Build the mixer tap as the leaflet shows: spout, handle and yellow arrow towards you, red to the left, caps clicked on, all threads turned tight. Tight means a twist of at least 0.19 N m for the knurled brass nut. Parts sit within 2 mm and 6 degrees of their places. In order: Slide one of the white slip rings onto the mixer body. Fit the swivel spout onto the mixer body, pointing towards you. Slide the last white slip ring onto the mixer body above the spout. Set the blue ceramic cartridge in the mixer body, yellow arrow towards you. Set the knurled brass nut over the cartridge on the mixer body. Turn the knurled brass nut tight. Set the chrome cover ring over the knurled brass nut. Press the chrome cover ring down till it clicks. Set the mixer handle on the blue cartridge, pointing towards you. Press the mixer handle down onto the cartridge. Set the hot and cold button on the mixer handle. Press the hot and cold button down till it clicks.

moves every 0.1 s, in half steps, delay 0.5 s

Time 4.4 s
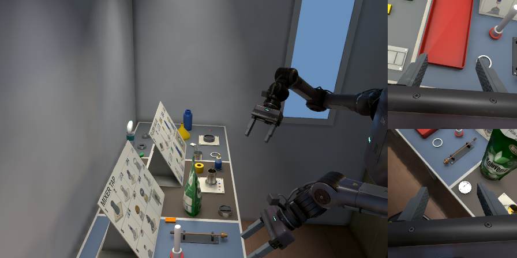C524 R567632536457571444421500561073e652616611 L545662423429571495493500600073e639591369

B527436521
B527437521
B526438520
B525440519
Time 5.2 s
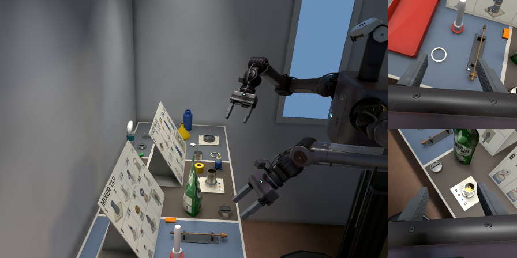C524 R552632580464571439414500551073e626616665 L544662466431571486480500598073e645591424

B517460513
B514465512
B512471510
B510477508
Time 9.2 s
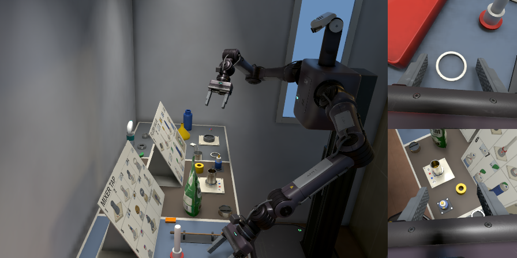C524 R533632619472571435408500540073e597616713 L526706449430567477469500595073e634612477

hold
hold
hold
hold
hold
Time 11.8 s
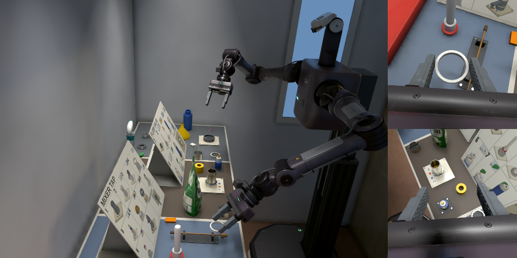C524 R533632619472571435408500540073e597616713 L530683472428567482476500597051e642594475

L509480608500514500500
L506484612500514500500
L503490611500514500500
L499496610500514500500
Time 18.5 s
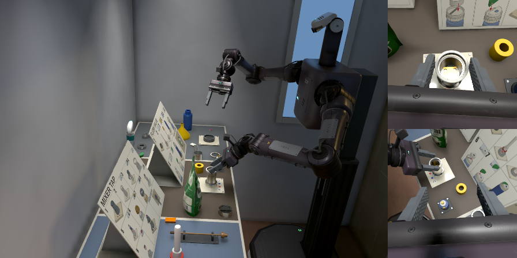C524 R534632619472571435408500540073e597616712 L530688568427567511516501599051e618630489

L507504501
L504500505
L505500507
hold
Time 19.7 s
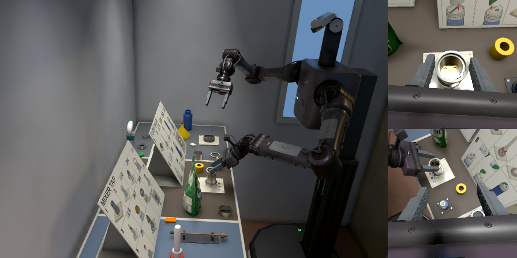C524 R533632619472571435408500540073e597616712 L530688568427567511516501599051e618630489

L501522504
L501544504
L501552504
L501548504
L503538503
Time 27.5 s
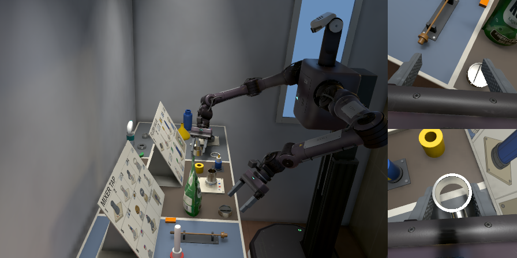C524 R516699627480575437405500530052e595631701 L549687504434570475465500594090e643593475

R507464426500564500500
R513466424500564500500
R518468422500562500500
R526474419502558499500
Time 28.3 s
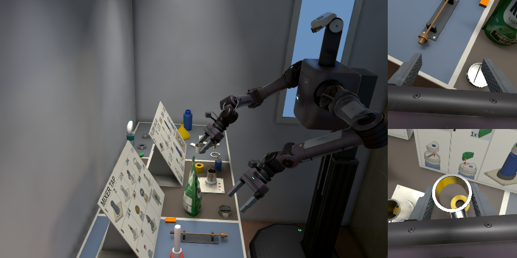C524 R517678594436574480471501596052e594642684 L549687504434570475465500594090e643593475

R531542459500522500500
R519542482499512498500
R507532497
R503518501
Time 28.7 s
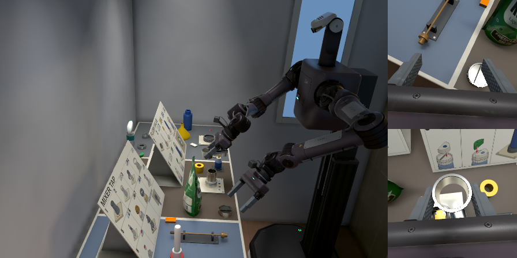C524 R524676575434575506510500599052e592645655 L549687504434571475465500594090e643593475

hold
hold
hold
hold
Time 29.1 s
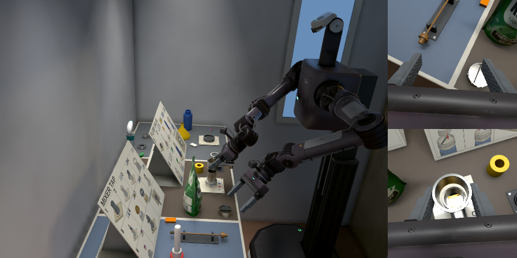C524 R530684568435574517525500597052e593642642 L549687504434571475465500594090e643593475

R501504504
R501510504
R501512502
R501510502
R503510501500498500500
R503510503
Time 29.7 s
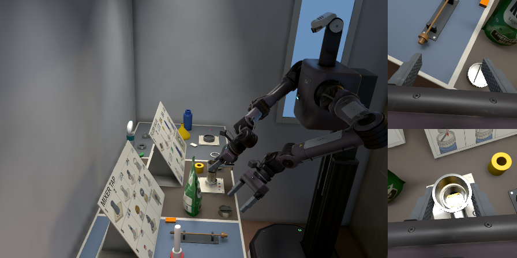C524 R530685568436575516525500597052e593642642 L549687504434570475465500594090e643593475

hold
hold
R500504504
R500502504
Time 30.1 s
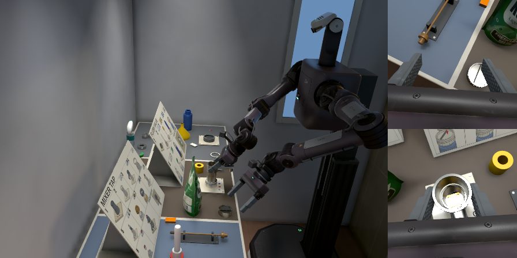C524 R529687568435575516525500597052e593642642 L549687504434570475465500594090e643593475

R500502504
hold
R503500501
R504502500
hold
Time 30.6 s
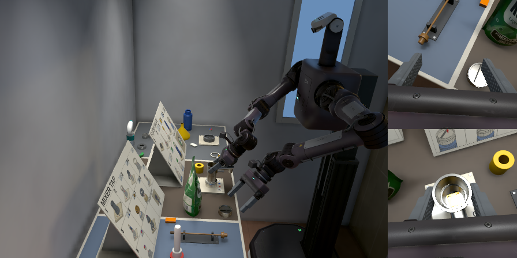C524 R529688568435574516524500597052e593642642 L549687504434570475465500594090e643593475

hold
hold
R503518501
R503536501
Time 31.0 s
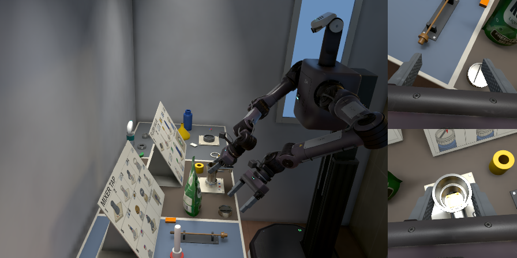C524 R529689568435575516524500597052e593642643 L549687504434570475465500594090e643593475

R503542501
R503538501
R503528501
R501518502
hold
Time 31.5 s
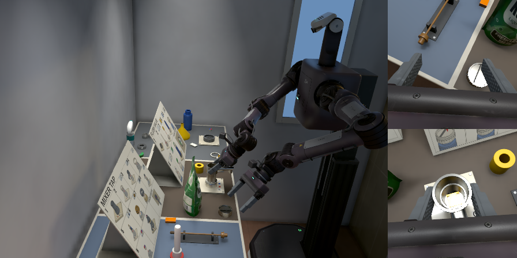C524 R529690568435575516524500597052e593642642 L549687504434570475465500594090e643593475

R503502501
hold
hold
hold
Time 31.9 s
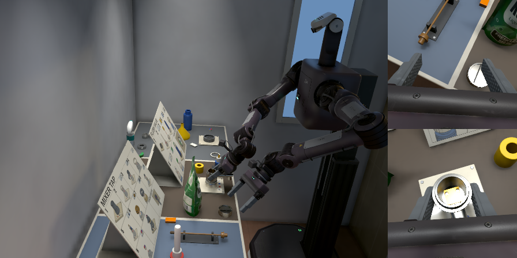C524 R529698568435574516524500597052e593642642 L549687504434570475465500594090e643593475

R503500501500500500516
hold
hold
hold
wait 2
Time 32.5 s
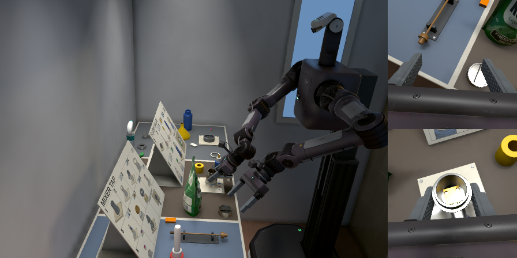C524 R529700568435575516524500597052e593642641 L549687504434570475465500594090e643593475

hold
hold
R511482500
R521462498
R527448498
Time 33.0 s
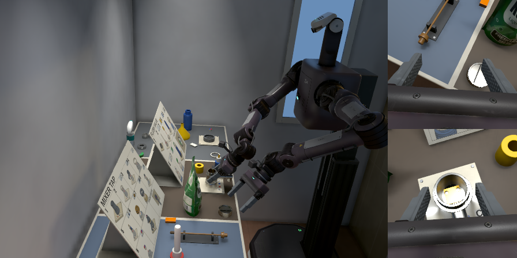C524 R529699568435575516524500597068e593642641 L549687504434570475465500594090e643593475

R532440498501500502505
R535434507501498502500
R540434525500494500500
R539444553500492500500
R535456576500488500500e531544572
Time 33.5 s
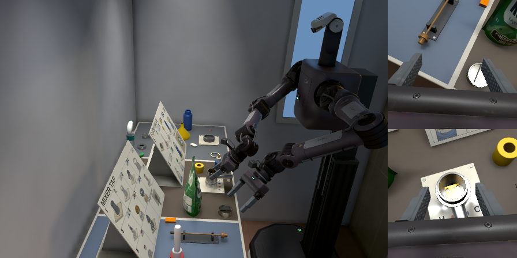C524 R532694567435575516524500597068e594643642 L549687504434570475465500594090e643593475

R532470591501486502500
R528484597501486502500
R523494596500486500500
R520502598500484500500
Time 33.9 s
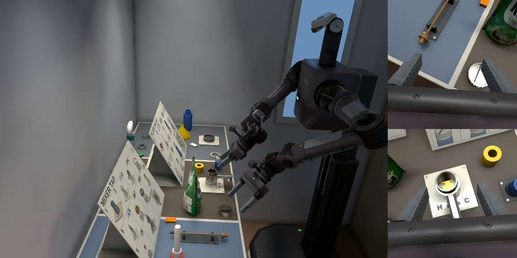C524 R540679570435574513520500598073e597648646 L549687504434570475465500594090e643593475

R516510599503484501500
R514516600503484501500
R511526597500486500500
R506534595500486500500
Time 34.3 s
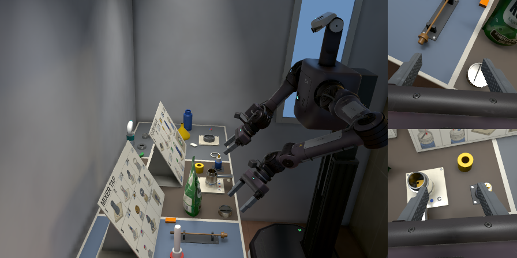C524 R547673590433574506510501600073e605657664 L549687504433570475465500594090e643593475

R500540591501486502500
R497546585500488500500e495388633
R493554585499490498500e513392609
R492554577500490500500
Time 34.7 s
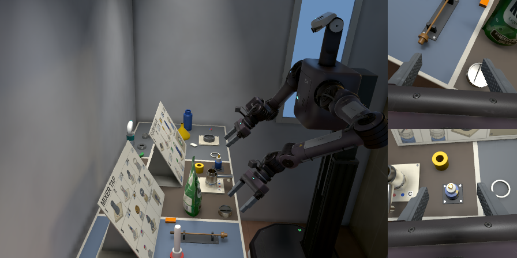C524 R550675612432574498497500600073e618660685 L549687504433570475465500594090e643593475

R490546562500494500500
R492538544500496500500
R494524524
hold
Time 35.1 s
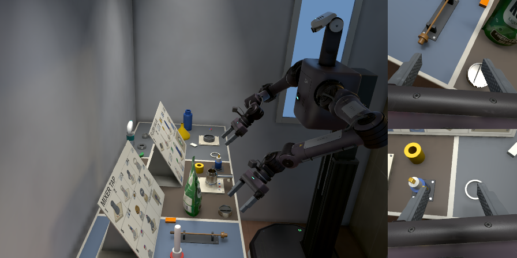C524 R550684631433574491487500599073e620643713 L549687504434570475465500594090e643593475

hold
hold
hold
R488528496
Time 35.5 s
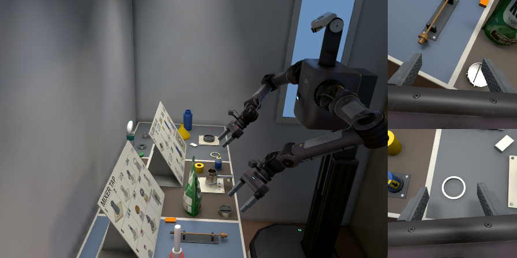C524 R547693643433574488483500598073e625630725 L549687504434570475465500594090e643593475

R473552491
R470558490
R475552493
R485544495
R493536499
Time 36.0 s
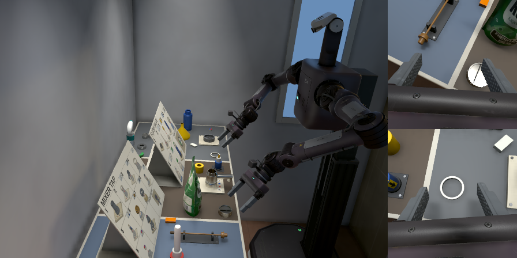C524 R547694643433574488483500598073e626629725 L549687504434570475465500594090e643593475

R498520501
hold
hold
R503502501500500500473
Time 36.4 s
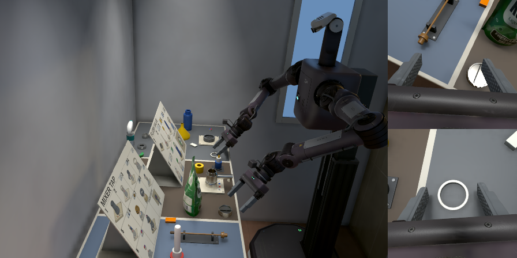C524 R540706641433574488483500599073e622635721 L549687504434570475465500594090e643593475

hold
hold
hold
hold
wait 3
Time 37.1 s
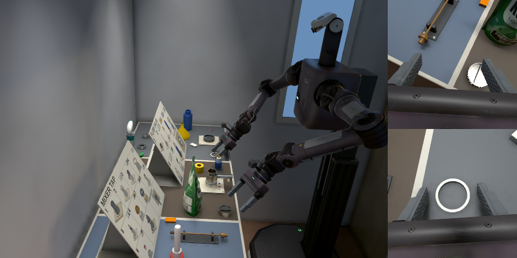C524 R540710641433574488483500598073e621637719 L549687504434570475465500594090e643593475

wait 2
R501474497500498500500
R499444492500496500500
R495424476500494500500
R493416460500490500500
R490418444500488500500
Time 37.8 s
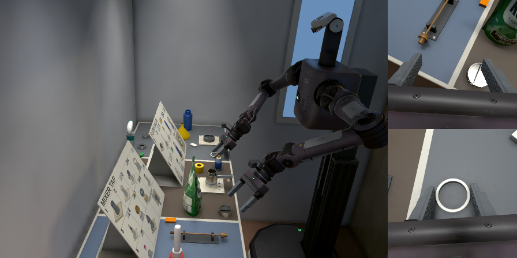C524 R540710641433574488483500598052e621637719 L549687504434570475465500594090e643593475

R486424432500488500500
R487432424500486500500
R486438417500484500500
R488448412500482500500
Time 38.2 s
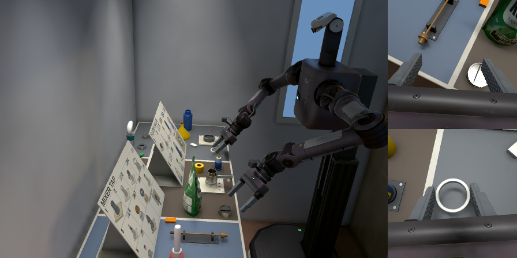C524 R539699639434574486480500598052e620635720 L549687504434570475465500594090e643593475

R489458408500482500500
R489468403500480500500
R491476398500480500500
R493490397500480500500
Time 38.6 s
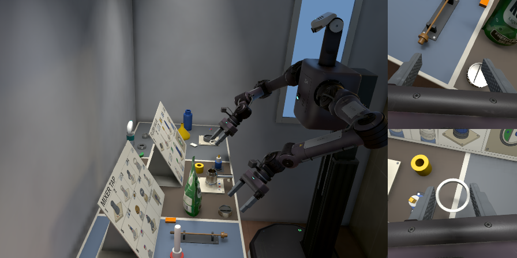C524 R536681624435573480470500595052e611638712 L549687504434570475465500594090e643593475

R493502397500482500500
R494518399500482500500
R496534405498484501500
R500554425498486501500
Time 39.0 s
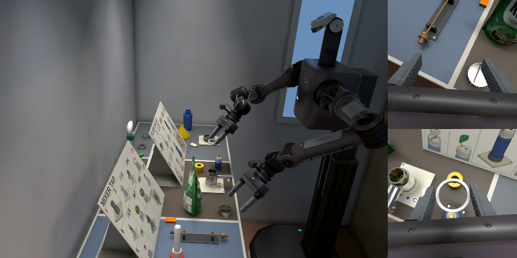C524 R533671603439574471457500590052e598641695 L549687504434570475465500594090e643593475

R500564446499488503500
R500554474
R500538496498498501500
R501522504
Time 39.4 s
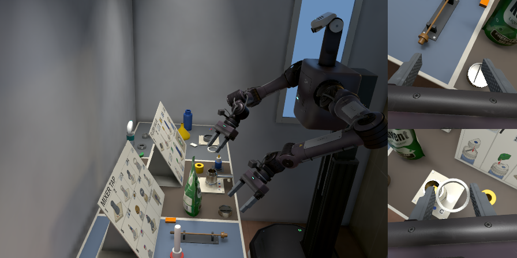C524 R531672579444574463445500583052e590639678 L549687504434570475465500594090e643593475

hold
hold
hold
R501506504
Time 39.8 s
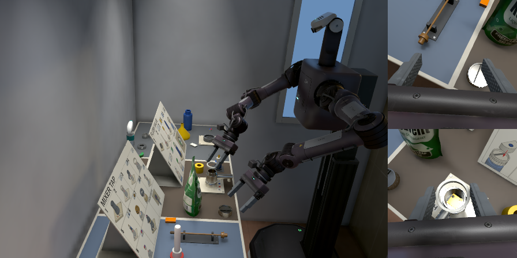C524 R530683566447574458438499578052e588639671 L549687504434571475465500594090e643593475

R500512504502500499500
R501512504
R503510501
R503510501
R501510502
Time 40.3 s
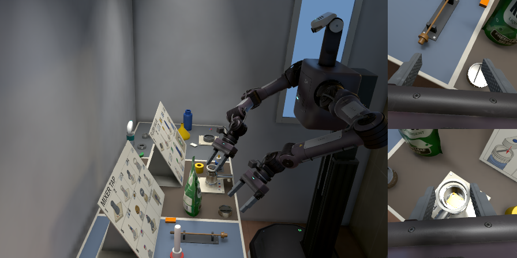C524 R530686566447573458438500578052e588639672 L549687504434570475465500594090e643593475

R501508504
hold
hold
hold
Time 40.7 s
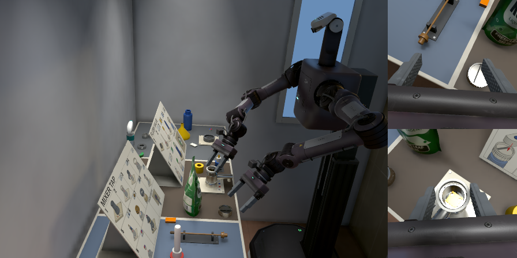C524 R530688567447574458438500578052e588639671 L549687504434570475465500594090e643593475

R503504501
R503510501
R503512501
R501510502
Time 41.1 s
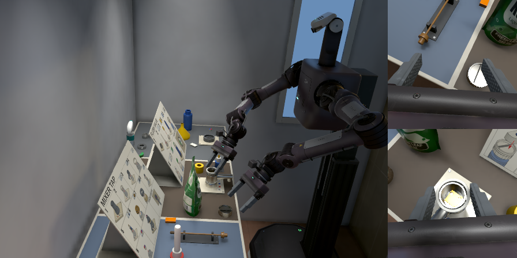C524 R530690567447574458438500578052e589640672 L549687504434570475465500594090e643593475

R501508502
hold
hold
hold
hold
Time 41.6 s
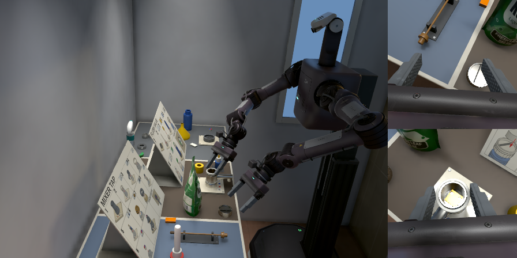C524 R530691567447574458438500578052e589640672 L549687504434570475465500594090e643593475

R501500502500500500517
hold
hold
hold
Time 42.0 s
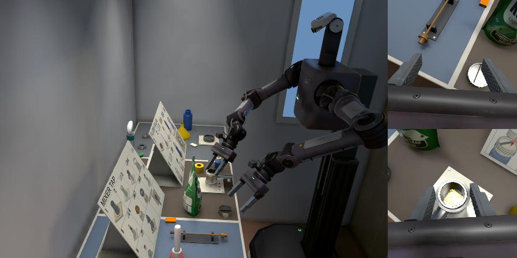C524 R530692567447574458438500578052e589640671 L549687504434570475465500594090e643593475

hold
hold
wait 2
R509480507
R517458515498502501474
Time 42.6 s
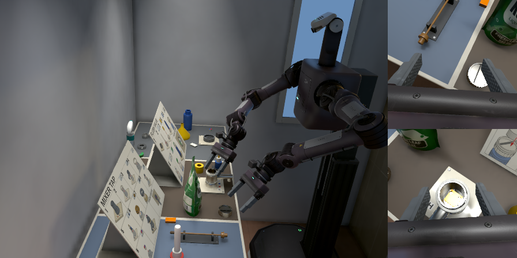C524 R530692567447574458438500578069e589640671 L549687504434570475465500594090e643593475

R523444532498504501500
R528440549500506500500e514508535
R533446571500510500500
R536458585499514503500
R537466593499518503500
R537472597501520502500
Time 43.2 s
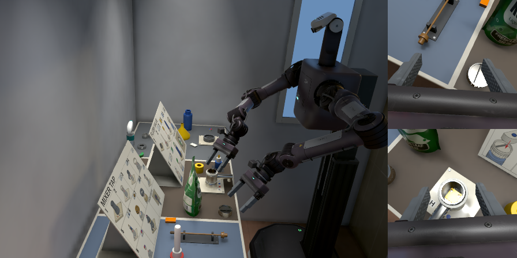C524 R532686569447574458438500579069e589640673 L549687504434570475465500594090e643593475

R538480599501522502500
R536486600498522501500
R535488598498522501500
R534490594501520502500
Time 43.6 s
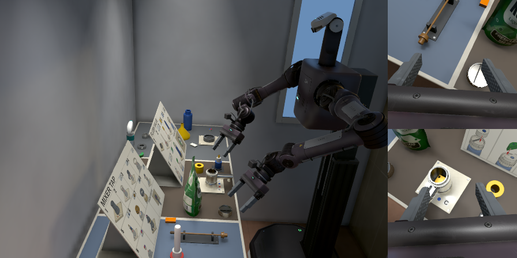C524 R539674585442572462445500584069e593641684 L549687504434570475465500594090e643593475

R529492577501514502500e535500540
R521494558500510500500e526498528
R511498532500506500500
R504502511
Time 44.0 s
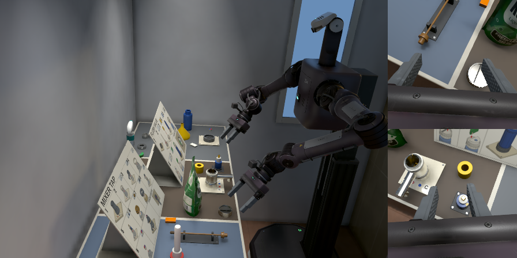C524 R547669606436571471459501591043e602643698 L549687504434570475465500594090e643593475

hold
hold
hold
hold
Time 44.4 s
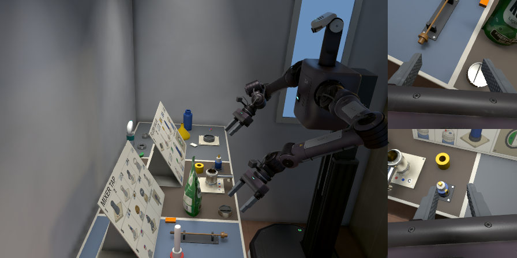C524 R552666621433571477468500595043e610642707 L549687504434570475465500594090e643593475

B502499502
B509498507
B518495514
B528492521
B536490527
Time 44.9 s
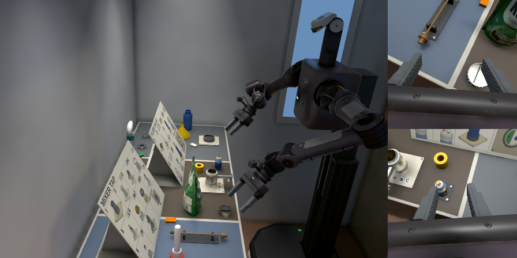C524 R553666621433571478469500595043e611642708 L549687504434570475465500594090e643593475

B543489532
B547488536
B549487538
B549487538
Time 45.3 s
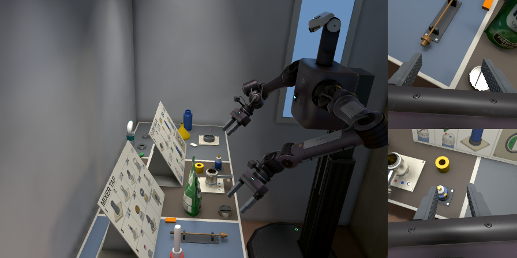C524 R547666619433571476466500594043e605642708 L548687502434570473462500593090e642593475

B548487537
B546488535
B541489532
B534491527
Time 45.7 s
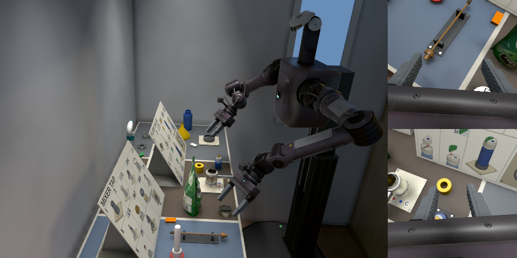C524 R526666612436571469456500590043e577642706 L539687496437570466453500588090e636594479

B525493520
B516496513
B507498506
hold
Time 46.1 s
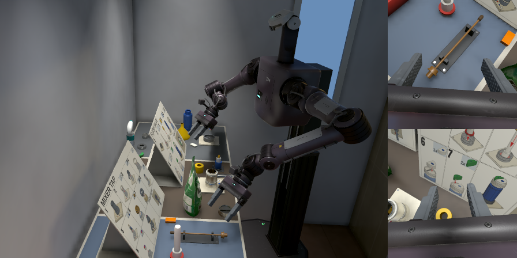C524 R505667602440571462446500584043e544642701 L531687488442570460443500582090e630593482

R503500501
hold
hold
R513500484499496496500e456452487
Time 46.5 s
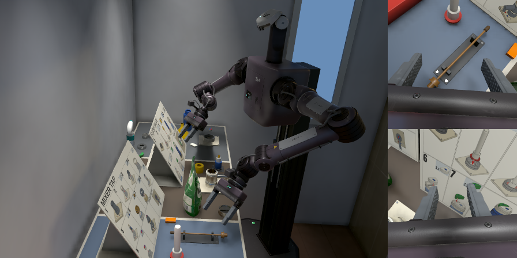C524 R496667596443571459442500581043e526642697 L528687483444571456439500579090e626593483

R522500485501498493500e416402478
R512506508506506493500e420384478
R509510516508506493500e445406477
R510508509507504491500e463432472
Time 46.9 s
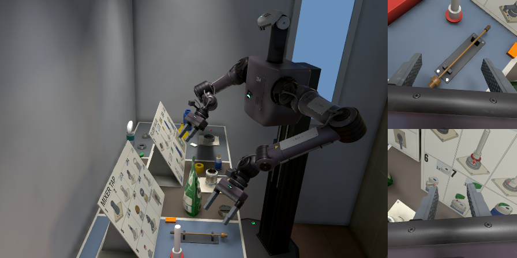C524 R496666596443571459442500581043e526642696 L528687483444570456439500579090e626593484

R513504506505504491500e471444471 L503500503
R514504503506504493500e473448470
R515504500506502493500e479452470
R520506501506504489500e481444464
